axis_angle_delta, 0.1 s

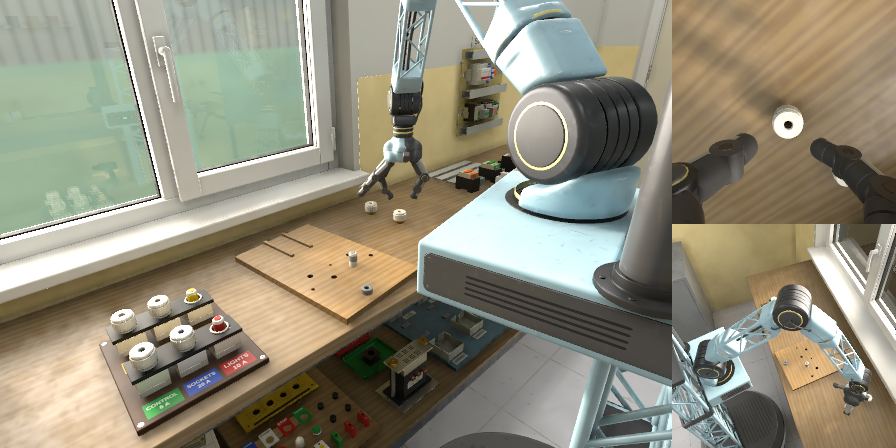R 568 -382 101, 0 1 -100, 83 56 0, 50, tips 0 -37 176, 30 124 157, 0 36 178, -30 120 161. Camera -50 644 544, 60 -69 -41, -77 -64 -5

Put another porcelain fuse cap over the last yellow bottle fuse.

position: 0.1 0.2 -0.8; rotation: -0.33 -0.39 -0.86 0.1; gripper: 5.0; thumb: 0.0 0.0 0.0; index: 0.0 0.0 0.0; middle: 0.0 0.0 0.0; ring: 0.0 0.4 -0.4
